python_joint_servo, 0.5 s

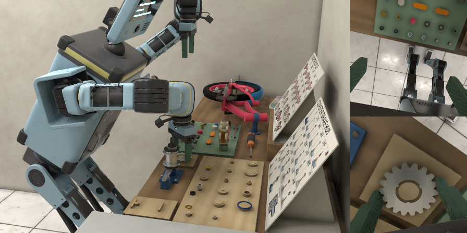R joints 132 25 -109 120 -87 72 48, 394 -69 28, -1 0 -100, -71 70 1, 73. L joints 157 47 -79 113 -49 112 -103, 354 213 354, 0 0 -100, 0 -100 0, 110. Torso joints 363. Base. Camera 715 -1389 627, -24 92 -32, 97 25 -1
right.servo_j([2.303, 0.428, -1.905, 2.092, -1.523, 1.261, 0.831])
right.gripper.move(0.073)
left.servo_j([2.743, 0.824, -1.380, 1.966, -0.863, 1.963, -1.806])
left.gripper.move(0.110)
torso.move(0.363)
base.move(0.000, 0.000, 0.000)

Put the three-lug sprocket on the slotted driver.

right.servo_j([2.439, 0.460, -1.792, 2.091, -1.330, 1.364, 0.778])
right.gripper.move(0.063)
left.servo_j([2.744, 0.823, -1.380, 1.965, -0.862, 1.964, -1.805])
